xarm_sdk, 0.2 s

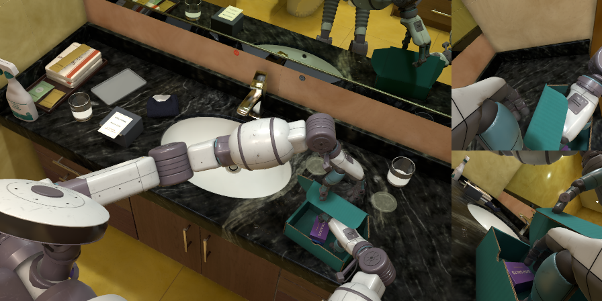R 864 -204 865, 21 44 -87, 29 82 49, 67, tips 22 15 153, 30 102 154, 5 103 154. L 896 -179 1012, -20 -3 -98, -81 56 15, 71, tips 25 -10 154, 30 -102 155, 6 -102 155. Base. Camera 50 -611 2242, 43 49 -76, 76 -65 2
right.set_servo_cartesian([863.6, -203.7, 864.7, 150.5, 2.6, 158.9])
right.set_gripper_position(479)
right.move_thumb(21.6, 14.9, 153.4)
right.move_index(29.6, 101.7, 154.4)
right.move_middle(5.2, 103.0, 154.5)
left.set_servo_cartesian([896.0, -178.6, 1012.3, 171.4, -8.2, -123.4])
left.set_gripper_position(509)
left.move_thumb(24.7, -10.2, 153.7)
left.move_index(30.1, -101.8, 154.8)
left.move_middle(5.9, -102.0, 154.7)
base.move(0.0, 0.0, 0.0)

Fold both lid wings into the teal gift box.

right.set_servo_cartesian([863.5, -204.4, 856.1, 150.3, 2.2, 158.8])
right.set_gripper_position(592)
right.move_thumb(22.9, -0.9, 153.2)
right.move_middle(5.1, 102.8, 154.5)
left.set_servo_cartesian([896.0, -172.6, 1021.3, 174.1, -7.9, -123.6])
left.set_gripper_position(475)
left.move_thumb(19.6, -14.4, 153.2)
left.move_index(30.1, -101.6, 154.7)
left.move_middle(6.1, -102.6, 154.6)
base.move(0.0, -0.2, 0.0)
